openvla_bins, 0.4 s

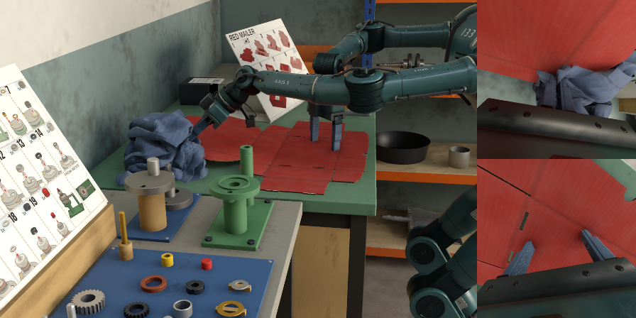R 234 -48 1590, 1 94 34, 46 29 -84, 87. L -121 -60 1499, -71 64 30, -7 37 -93, 5. Base. Camera 523, -3 -94 -34

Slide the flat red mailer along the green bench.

102 111 122 128 129 128 203 135 135 141 127 128 127 0 128 128 128
